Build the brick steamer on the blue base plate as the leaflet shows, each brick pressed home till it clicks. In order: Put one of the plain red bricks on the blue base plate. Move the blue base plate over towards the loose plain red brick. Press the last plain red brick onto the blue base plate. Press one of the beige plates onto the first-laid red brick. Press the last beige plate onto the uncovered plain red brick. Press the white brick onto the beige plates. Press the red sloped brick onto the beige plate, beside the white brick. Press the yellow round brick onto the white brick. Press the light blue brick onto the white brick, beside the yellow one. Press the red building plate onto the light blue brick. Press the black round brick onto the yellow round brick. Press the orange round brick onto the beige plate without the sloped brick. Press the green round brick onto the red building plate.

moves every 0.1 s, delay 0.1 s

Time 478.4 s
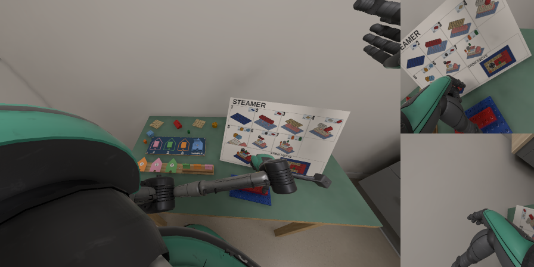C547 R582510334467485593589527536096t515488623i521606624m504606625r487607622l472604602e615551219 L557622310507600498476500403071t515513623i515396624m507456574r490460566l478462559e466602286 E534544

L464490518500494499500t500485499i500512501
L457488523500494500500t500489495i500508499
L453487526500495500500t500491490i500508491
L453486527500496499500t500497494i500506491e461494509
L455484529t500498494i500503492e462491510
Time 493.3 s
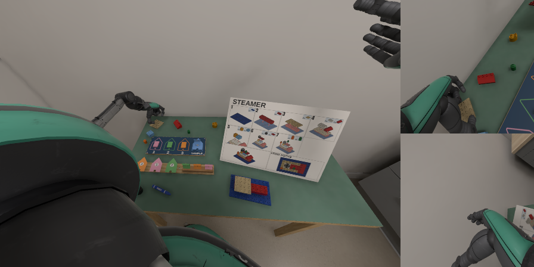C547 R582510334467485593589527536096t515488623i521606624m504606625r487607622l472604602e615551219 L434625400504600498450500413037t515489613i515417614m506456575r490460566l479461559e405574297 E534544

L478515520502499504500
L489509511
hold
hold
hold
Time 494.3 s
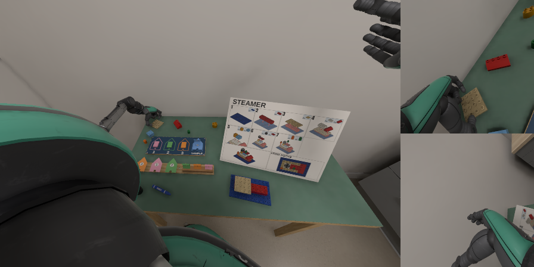C547 R582510334467485593589527536096t515488623i521606624m504606625r487607622l472604602e615551218 L427638408500600500450500413037t515489613i515417614m506456575r490460566l479461559e413575305 E534544

L500510500t500498496i500503496
L500508499t501495494i501505493
L500507499t501495495
L500505500t501496497i501504497
Lt501495499i500499501
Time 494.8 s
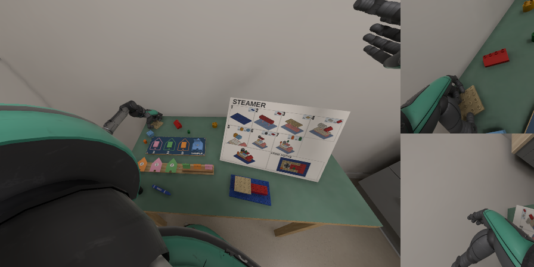C547 R582510334467485593589527536096t515488623i521606624m504606625r487607622l472604602e615551219 L427643408500600500450500413030t516484607i516421607m506456575r490460566l479461559e416577306 E534544

Lt500497500i500504500m500500499r500500499
Lt500494499i501507498m500500497r500500497l501499498
Lt500491498i501511497
Lm500500497r500500497l501500497
Lm500500497r500500497l500500497
Lm500500497
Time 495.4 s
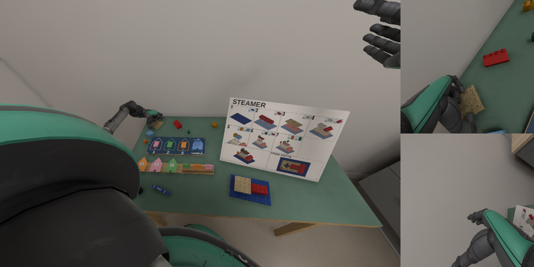C547 R582510334467485593589527536096t515488623i521606624m504606625r487607622l472604602e615551219 L427643408500600500450500413030t516484607i516421608m506456571r490460563l479461557e416577307 E534544

Lm500500497r500500497l500500498
Lm500500497r500500497l500499498
L500501500
L501494500m500500497r500499497l500499498
L502485498
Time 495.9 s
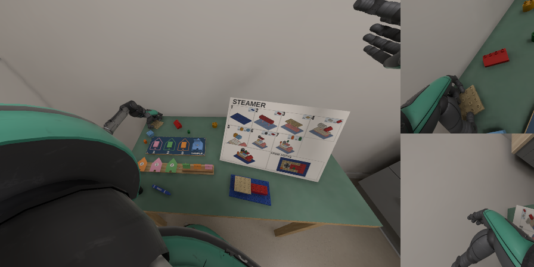C547 R582510334467485593589527536096t515488623i521606624m504606625r487607622l472604602e615551219 L427643408500600500450500413030t516484607i516421608m506456567r491460559l479460553e416577307 E534544

L509474491500502500500m500500497l500499498
L518467482499504500500m500499498r499499499
L527466474498506499500
L533469469497507498500
L537474466497507498500r500498499
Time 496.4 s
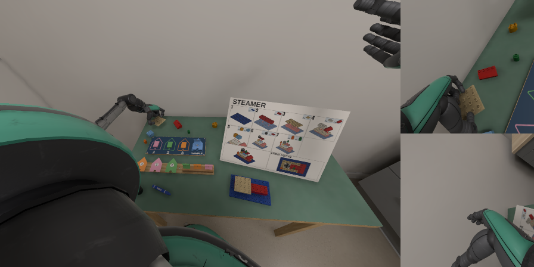C547 R582510334467485593589527536096t515488623i521606624m504606625r487607622l472604602e615551219 L436628399500600499445499417030t516483608i516421608m506455563r490458556l478459551e407575300 E534544

L539476465497506499500
L540479465497506499500
L541481465498506499500
L542484464499506500500e494498491
L542486464499506501500
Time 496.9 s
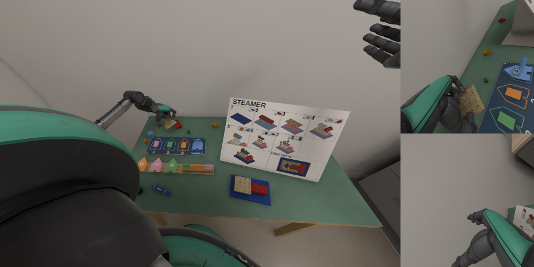C547 R582510334467485593589527536096t515488623i521606624m504606625r487607622l472604602e615551219 L456617380501600496436497423030t516483608i516421608m506455563r490457556l478459551e401574291 E534544

L543488464499505501500
L544491464499504500500
L544494465500504500500
L544495465501504501500
L545496465501503502500
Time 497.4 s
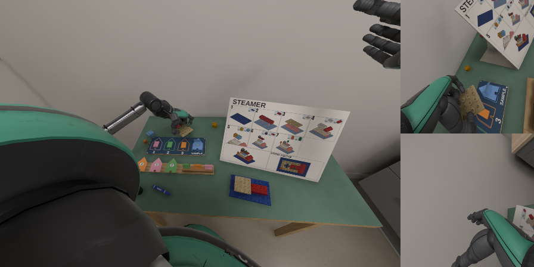C547 R582510334467485593589527536096t515488623i521606624m504606625r487607622l472604602e615551219 L479612361499600496430496429030t516483608i516421608m506455563r490457556l478459551e401574290 E534544

L545498465
L545501466501500501500
L545503466501498500500
L545504466501496500500
L545505465501494500500
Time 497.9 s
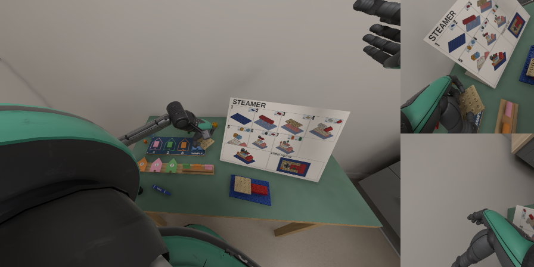C547 R582510334467485593589527536096t515488623i521606624m504606625r487607622l472604602e615551219 L503612343496600498430496429030t516483608i516421608m506455563r490457556l478459551e409579296 E534544

L545507465501492500500
L544509466500491499500
L544510467500490499500
L544512467501488499500
L544513466501486499500
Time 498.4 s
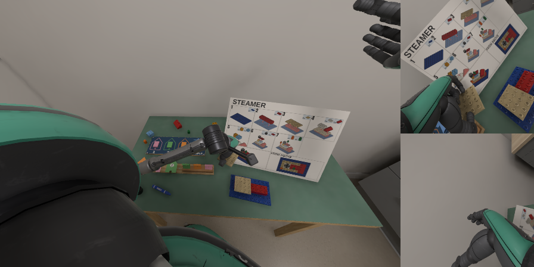C547 R582510334467485593589527536096t515488623i521606624m504606625r487607622l472604602e615551219 L527617324497600498443497418030t516483608i516421608m506455563r490457556l478459551e431595295 E534544

L543514466501485499500
L543515467501484499500
L542517469501484499500
L536519473501486499500
L529520478501489499500
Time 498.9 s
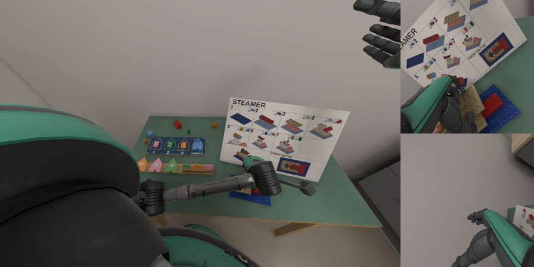C547 R582510334467485593589527536096t515488623i521606624m504606625r487607622l472604602e615551219 L550625307499600499468499405030t516483608i516421608m506455563r490457556l478459551e458603284 E534544

L517519486501493500500
L507517494e505500497
L501510499
Lt499491497i502511497
hold
